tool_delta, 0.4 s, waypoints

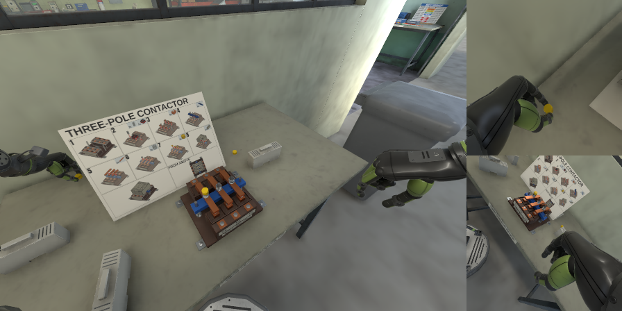R 304 323 205, 0 100 0, -86 0 52, 18, tips 15 24 124, 15 70 125, 6 44 74, -10 40 66, -21 39 60. L -572 493 406, 22 97 6, 26 0 -97, 6, tips 15 -31 124, 16 -60 125, 7 -44 69, -10 -41 62, -21 -40 55. Base. Camera 535, 0 70 72, 100 0 0

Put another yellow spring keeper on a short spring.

R501499500499500500499t500500500i500499500m500500500r500500500l500500500 L518597453496500518494t501495499i500503499m500500498r500499498l500500500 B500500500
